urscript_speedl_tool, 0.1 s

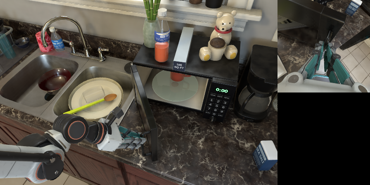R -51 646 365, 64 73 24, 36 -1 -93, 10. Camera 1742, -5 74 67, 100 7 0

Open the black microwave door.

speedl(in_tool([-0.161, -0.088, -0.150, -0.26, 0.00, 0.33]), a=5)
rq_move(255)
